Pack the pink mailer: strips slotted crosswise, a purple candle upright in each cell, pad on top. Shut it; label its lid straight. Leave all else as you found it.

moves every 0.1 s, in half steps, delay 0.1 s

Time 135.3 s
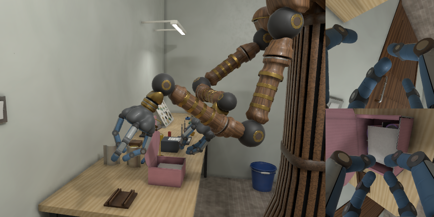C508 R531586541442578521539550423028t500476679i524500679m500524679r476499679e561520629 L464569469445582485583556499000t500533679i565500679m500513656r415500679e592560504

hold
hold
B496506500
B490515500
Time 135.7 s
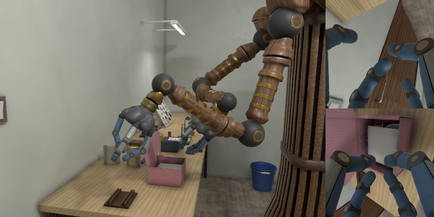C508 R531587541442578521539550423028t500476679i524500679m500524679r476499679e561520628 L464569469445582484583556498000t500533679i565500679m500513656r415500679e592560503

B482526500
B476535501
B471543501
B467548501
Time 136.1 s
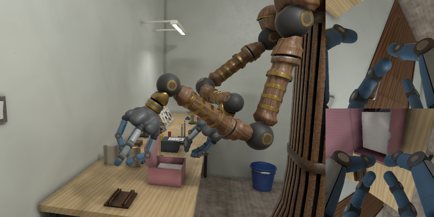C508 R537586524442578521539550423028t500476679i524500679m500524679r476499679e567520612 L471569452445582484583556499000t500533679i565500679m500513656r415500679e599560487

B465551501
B465552501
B466550501
B469546501
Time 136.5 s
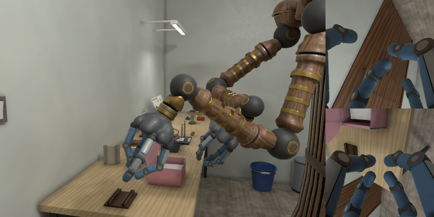C508 R547587498442578522539551423028t500476679i524500679m500524679r476499679e577520586 L481569425445582484583556499000t500533679i565500679m500513656r415500679e609560461

B473539501
B478531501
B485522501
B492512501
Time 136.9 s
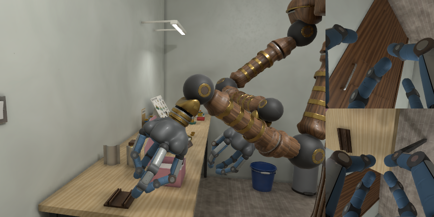C508 R554586482441578522539551423028t500476679i524500679m500524679r476499679e583520570 L488569409445582485583556499000t500533679i565500679m500513656r415500679e615560445

hold
hold
hold
hold
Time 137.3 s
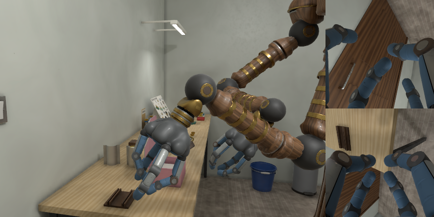C508 R554587482442578521539550423028t500476679i524500679m500524679r476499679e584520570 L488569409445582484583556499000t500533679i565500679m500513656r415500679e616560444

hold
hold
hold
hold
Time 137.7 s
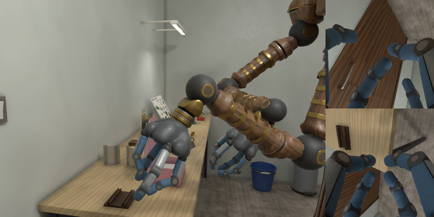C508 R554586481441578521539550423028t500476679i524500679m500524679r476499679e584520569 L488569408445582484583556499000t500533679i565500679m500513656r415500679e616560444

hold
hold
Le498498488
Le501498481
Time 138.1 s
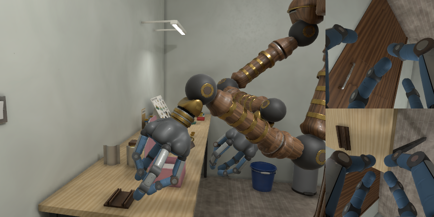C508 R554587481441578521539550423028t500476679i524500679m500524679r476499679e584520569 L488569408445582484583556499000t500533679i565500679m500513656r415500679e616560443

L503498497e502498479
Le500498480
Le500498480
Le500498480
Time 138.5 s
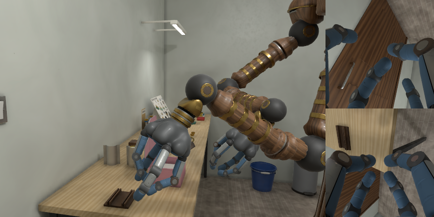C508 R554587481441578521539550423028t500476679i524500679m500524679r476499679e584520569 L488569408445582484583556499000t500533679i565500679m500513656r415500679e617560439

Le502498479
Le500496478
Le500496478
Le501496477
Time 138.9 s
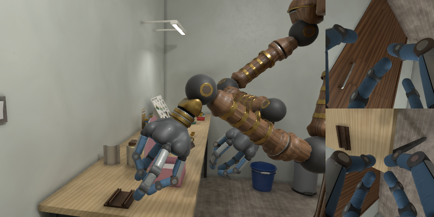C508 R554586481441578521539550423028t500476679i524500679m500524679r476499679e584520569 L488569408445582484583556499000t500533679i565500679m500513656r415500679e618560436

Le502496475
Le500496474
Le501494472
Le502494470
